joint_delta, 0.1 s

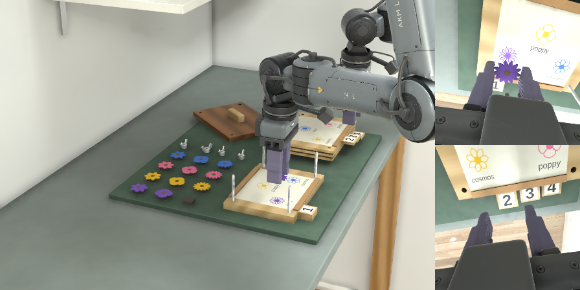R joints -40 19 -21 126 2 -83 26, 168 -181 111, 0 0 -100, 1 -100 0, 46. L joints -24 15 -31 115 9 -87 27, 233 129 91, 1 0 -100, 4 -100 0, 35. Torso joints 741. Base. Camera -207 1351 737, 39 -83 -41, -91 -42 -1

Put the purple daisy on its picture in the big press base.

R500500501500500500500500 L500493504477498519496498 B500500500
